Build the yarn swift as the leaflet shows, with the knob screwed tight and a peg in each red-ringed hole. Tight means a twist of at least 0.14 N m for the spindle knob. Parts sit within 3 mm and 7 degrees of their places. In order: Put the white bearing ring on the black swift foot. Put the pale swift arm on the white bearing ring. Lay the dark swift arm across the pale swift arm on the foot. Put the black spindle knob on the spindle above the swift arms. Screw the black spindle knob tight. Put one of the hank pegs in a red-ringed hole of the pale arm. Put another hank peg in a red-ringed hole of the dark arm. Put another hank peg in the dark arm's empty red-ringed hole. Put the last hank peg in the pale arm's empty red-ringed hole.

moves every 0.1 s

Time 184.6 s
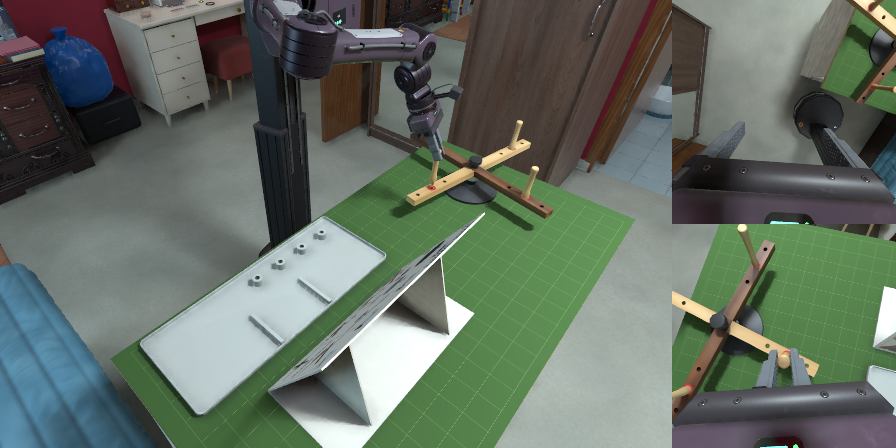C541 R562649482540590483461500408017e483566443 L595604619499600500451500413110e542529671

R497500499
hold
hold
hold
R499500500
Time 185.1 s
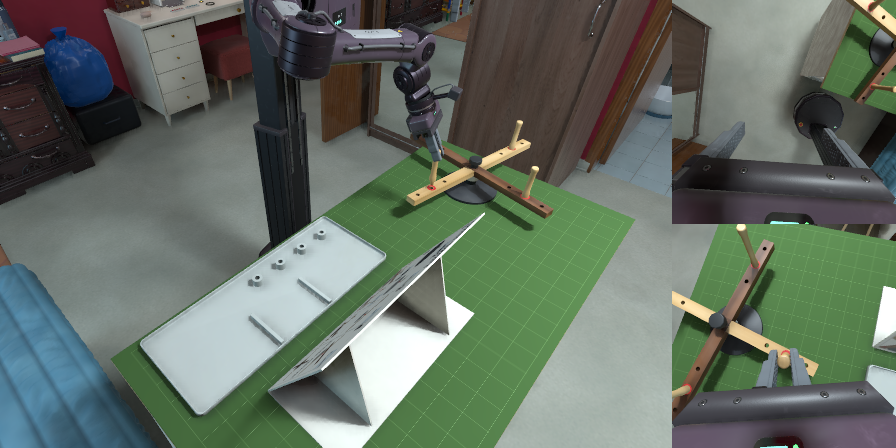C541 R561649481540590483461500408017e482567443 L595604619499600500451500413110e542529671

R499501500
R499503500
R499504500
R499504500
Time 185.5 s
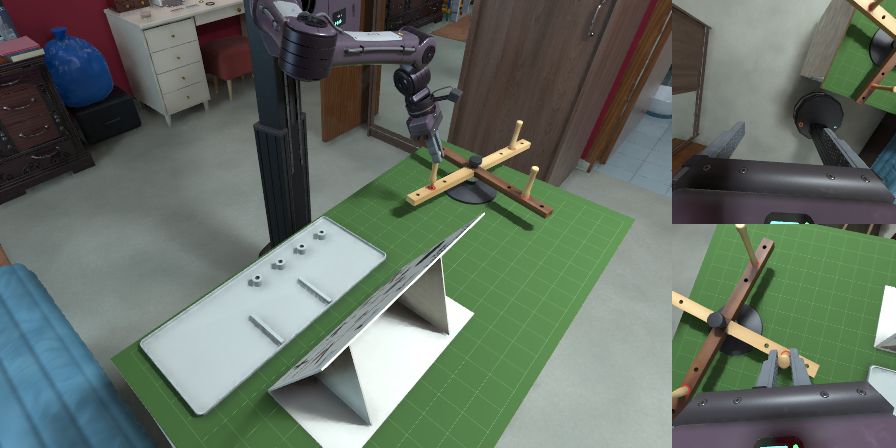C541 R561650482540590483461500408017e483567443 L595604619499600500451500413110e542529671

R498505499
R498506499
R499506500
R499506500
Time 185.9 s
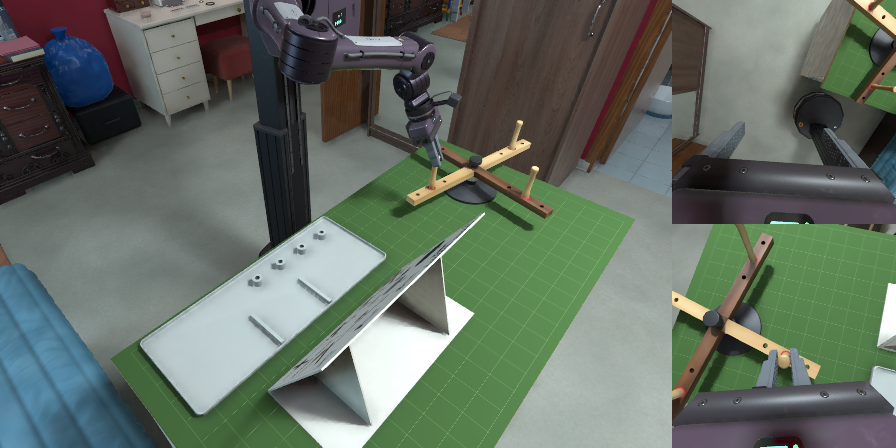C541 R561653481540590483461500408017e483569443 L595604619499600500451500413110e542529671

R498506500
R498505500
R499503500
R499501500
